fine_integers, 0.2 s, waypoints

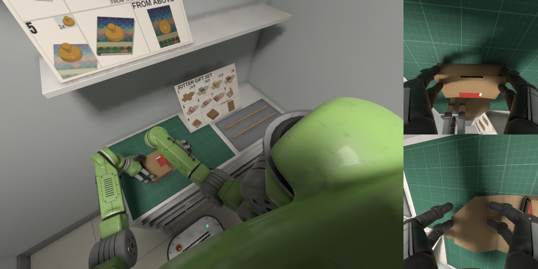R 471 -166 896, -3 -36 -93, -5 93 -36, 62, tips 18 -39 140, 18 39 140, -18 39 140, -18 -41 140. L 503 31 889, 2 -38 -93, 100 5 -1, 112, tips 19 64 147, 18 -64 146, -18 -64 147, -18 64 146. Base. Camera 92 -41 1649, 47 -31 -82, -55 -84 0
47077,-16600,89618,606,-30484,5700,6177,1846,-3871,14017,1842,3905,14024,-1842,3872,14013,-1842,-4145,14000,50320,3078,88914,19520,20605,-3889,11162,1852,6370,14703,1842,-6392,14647,-1842,-6399,14671,-1842,6418,14571,0,0,0

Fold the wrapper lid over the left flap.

47020,-16026,89997,735,-30239,6802,6200,1847,-3854,14102,1842,3876,14039,-1842,3901,14018,-1842,-2544,13699,50294,3126,88526,19514,20627,-3786,11144,1850,6359,14708,1842,-6388,14653,-1842,-5989,14731,-1842,6313,14671,-1,4,3
